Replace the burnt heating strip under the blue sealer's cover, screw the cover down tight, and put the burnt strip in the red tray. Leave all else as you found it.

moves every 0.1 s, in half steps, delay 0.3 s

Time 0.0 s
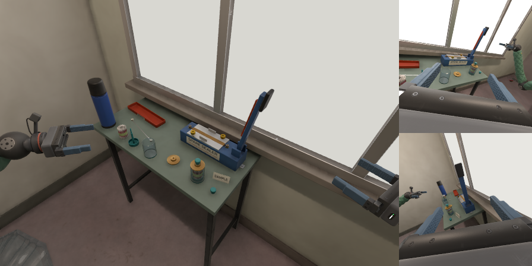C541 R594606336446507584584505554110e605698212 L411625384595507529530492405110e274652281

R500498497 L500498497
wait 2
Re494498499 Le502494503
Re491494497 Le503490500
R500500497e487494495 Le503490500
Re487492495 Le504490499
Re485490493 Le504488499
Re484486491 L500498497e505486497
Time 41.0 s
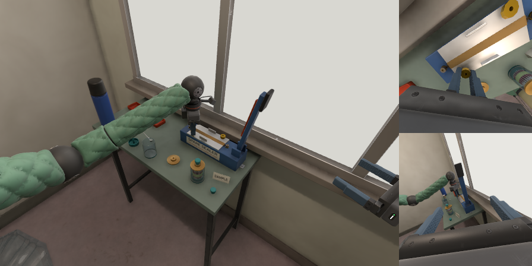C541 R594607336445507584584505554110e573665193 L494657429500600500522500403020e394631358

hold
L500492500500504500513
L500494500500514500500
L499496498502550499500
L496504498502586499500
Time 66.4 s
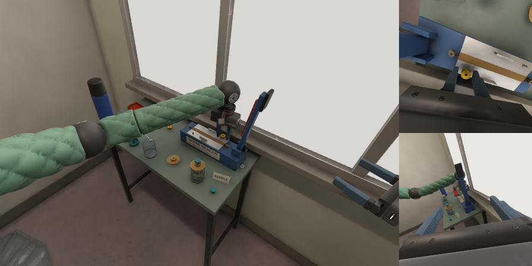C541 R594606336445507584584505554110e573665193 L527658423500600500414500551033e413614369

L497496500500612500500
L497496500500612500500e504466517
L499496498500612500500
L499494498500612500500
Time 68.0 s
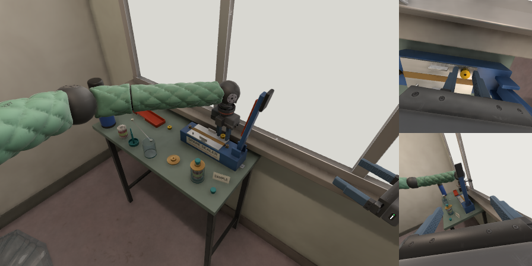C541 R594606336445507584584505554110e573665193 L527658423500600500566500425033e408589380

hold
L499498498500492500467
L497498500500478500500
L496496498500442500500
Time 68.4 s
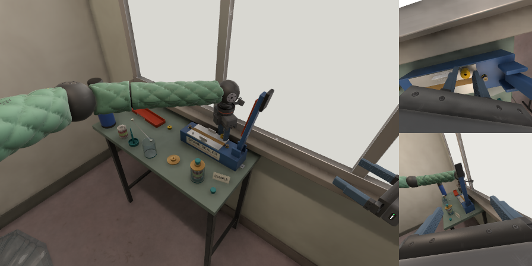C541 R594606336445507584584505554110e573665193 L527658423501600500543500410033e408588381

L496496498500408500500e513516494
L498496497500392500500
L498496497500388500500
L498496497500388500500
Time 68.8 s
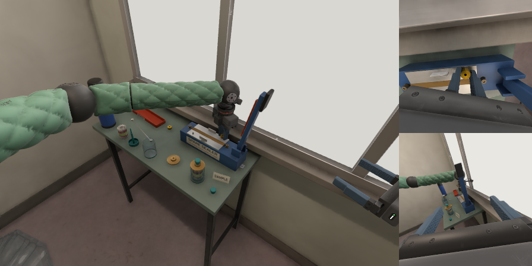C541 R594606336445507584584505554110e573665193 L527658423500600500562500421020e408589380

L499496498500388500500
L499496498500388500500e519522489
L499496498500386500500
L499496498500390500500
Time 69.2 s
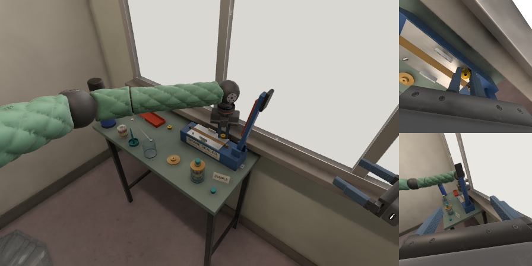C541 R594606336445507584584505554110e573665193 L527658423500600500600500492020e408594379

L499496498500388500500
L499496498500386500500
L499496498500388500500e520526486
L499496498500386500500
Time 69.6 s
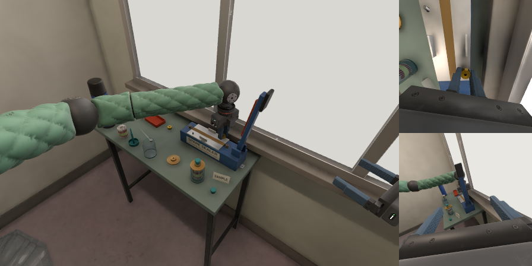C541 R594606336445507584584505554110e573665193 L527658423500600501579500561020e409599376

L499496498499386498500
L499496498499386498500
L499496498500388500500e525526483
L499496498499384498500
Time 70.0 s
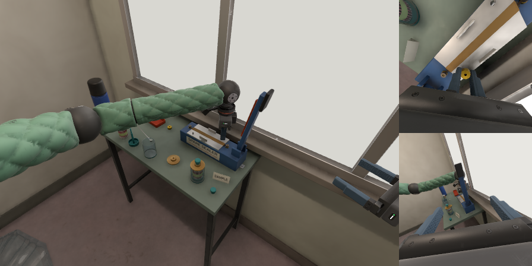C541 R594606336445507584584505554110e573665193 L527658423500600500497500600020e410605374

L499496498499384498500
L499494498500382500500
L500494500500382500500
L500494500499380498500e531532474
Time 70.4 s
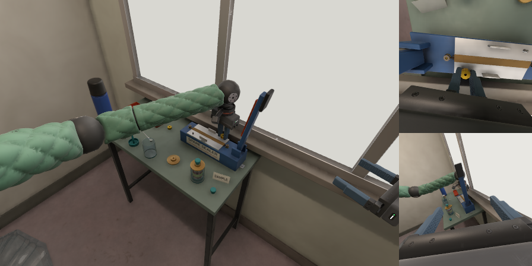C541 R594606336445507584584505554110e573665193 L527657423500600500423500564020e412612370

L499494498500382497500
L499492498500382500500
L499492498500380500500e537530469
L499492498502380499500e537530469
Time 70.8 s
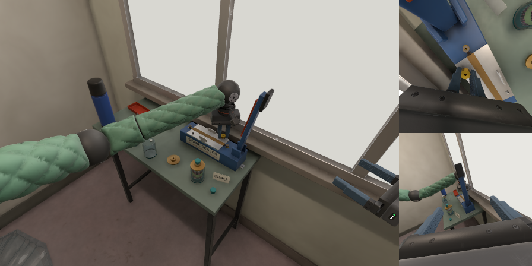C541 R594606336445507584584505554110e573665193 L527657423500600500402500480020e416620364

L499492498500380500500e542530466
L499492498499382498500e545528464
L499490498502380499500e547528462
L499490498500396500500e545520466
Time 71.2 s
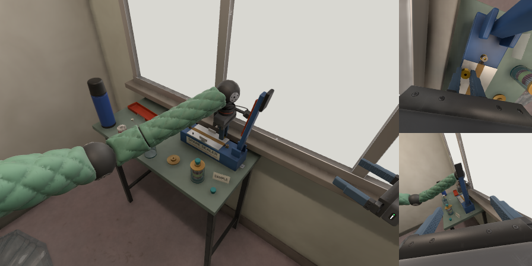C541 R594606336445507584584505554110e573665193 L527657423500600500444500417020e422628357

L499490498499438498500
hold
hold
L496490498500504500513
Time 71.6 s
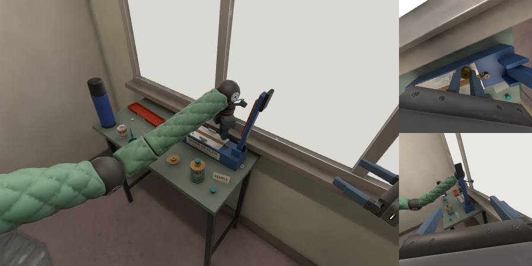C541 R594607336445507584584505554110e573665193 L527657423500600500536500407020e429635349

L496492498500514500500
L499492498500552500500
L499492498500592500500e478468535
L497498500499608498500e471462542
